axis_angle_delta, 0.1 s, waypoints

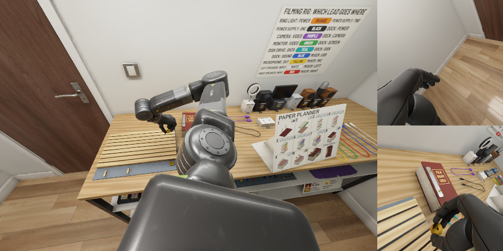R 229 -535 112, 0 2 -100, -62 -78 -2, 16, tips 15 30 124, 24 62 125, 6 61 125, -10 43 56, -22 42 51. L 270 340 515, 0 0 -100, -100 0 0, 96, tips 15 12 123, 21 -106 124, 4 -106 125, -13 -107 122, -28 -104 102. Base. Head -77 44. Camera 12 -81 622, 15 -70 -69, -97 -22 1

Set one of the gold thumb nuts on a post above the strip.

right position: -2.4 -7.6 0.7; rotation: -0.05 0.01 1.00 17.5; gripper: 0.2; thumb: 0.0 1.2 -0.3; index: -0.1 -0.5 -0.2; middle: 0.0 -0.5 -0.2; ring: 0.0 0.0 0.0; little: 0.0 0.0 0.0
left position: -0.1 0.0 0.0; rotation: -0.86 0.34 0.37 0.2
base: 0.0 0.0 0.0
head: 0.2 0.0
